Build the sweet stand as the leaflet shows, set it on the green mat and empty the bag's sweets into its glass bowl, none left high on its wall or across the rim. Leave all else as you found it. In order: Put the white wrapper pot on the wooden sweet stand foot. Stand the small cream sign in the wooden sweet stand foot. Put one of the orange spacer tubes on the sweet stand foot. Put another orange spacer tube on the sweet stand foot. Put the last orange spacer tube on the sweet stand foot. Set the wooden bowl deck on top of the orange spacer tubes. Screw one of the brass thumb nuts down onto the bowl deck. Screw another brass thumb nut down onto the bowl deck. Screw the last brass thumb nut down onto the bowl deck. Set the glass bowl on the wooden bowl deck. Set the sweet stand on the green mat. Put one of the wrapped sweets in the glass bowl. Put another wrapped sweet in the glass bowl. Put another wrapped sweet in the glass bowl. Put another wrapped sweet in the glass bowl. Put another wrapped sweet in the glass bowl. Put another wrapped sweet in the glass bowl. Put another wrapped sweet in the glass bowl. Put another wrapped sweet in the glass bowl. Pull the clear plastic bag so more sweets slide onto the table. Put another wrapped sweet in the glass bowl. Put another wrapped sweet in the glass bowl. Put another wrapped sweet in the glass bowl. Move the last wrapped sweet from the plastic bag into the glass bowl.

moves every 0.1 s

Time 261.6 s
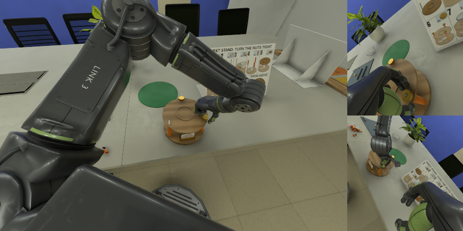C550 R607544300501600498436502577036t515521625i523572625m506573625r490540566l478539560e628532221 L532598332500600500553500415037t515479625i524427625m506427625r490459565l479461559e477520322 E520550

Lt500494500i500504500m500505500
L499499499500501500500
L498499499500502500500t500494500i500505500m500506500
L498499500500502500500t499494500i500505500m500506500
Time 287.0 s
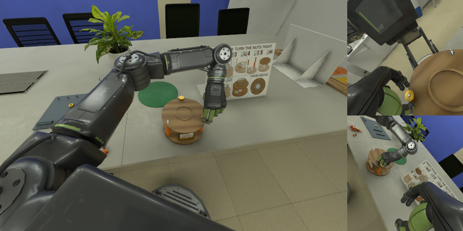C550 R607543300501600498436502577036t515521625i523572625m506573625r490540566l478539560e628532221 L531595331500600499510501599039t515480624i524426625m507425625r490459562l478460556e468550333 E520550

Lt499507500r500500502l500500502
Lt500500501r500500502
L498496500t501497500r500500502
L496488501501500500500r500500502l500500501
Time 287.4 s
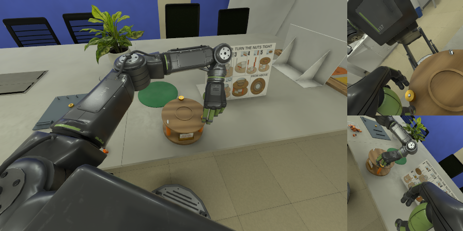C550 R607543300501600498436502577036t515521625i523572625m506573625r490540566l478539560e628532221 L530595331500600499511501599044t515483625i524424625m506424625r490459564l478460558e468550333 E520550

L492482502501498500500r500500502
L483481502501491500500
L471484504500481500500l501501501
L456490508500471500500e434496505
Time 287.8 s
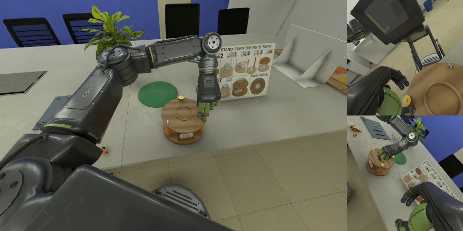C550 R607543300501600498436502577036t515521625i523572625m506573625r490540566l478539560e627532221 L521587333500600501491499600043t515482624i524424625m506424625r490459566l478461559e457547335 E520550

L447497509500464500500e421496499
L445500509499460500500e416500490
L448501508499460500500e422502482
L451503507500460500500e428502475
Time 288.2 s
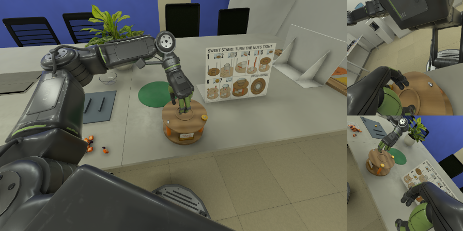C550 R608543300501600498436502577036t515521625i523572625m506573625r490540566l478539560e628532221 L499588336500600501437500578043t515482624i524424625m506424625r490459566l479461559e423546331 E520550

L453503507500461500500
L453503507500461500500
L454504507499460500500
L455504507499460500500
